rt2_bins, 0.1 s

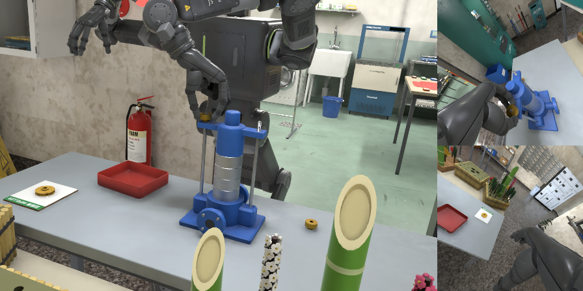R 292 -340 323, 0 0 -100, 100 0 0, 96, tips 15 -12 123, 21 106 124, 4 106 125, -13 107 122, -28 104 102. L 472 188 252, 0 1 -100, 56 -83 -1, 20, tips 14 -29 124, 24 -64 125, 6 -64 125, -10 -43 56, -22 -42 50. Base. Camera 1181 615 455, -83 -46 -31, -50 86 7

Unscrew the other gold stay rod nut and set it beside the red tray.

0 128 128 128 128 128 128 0 128 128 128 128 128 128 128 128 128 128 128 128 128 128 128 128 128 129 129 128 113 197 128 129 128 128 127 128 128 127 128 128 128 128 128 128 128 128 128 128
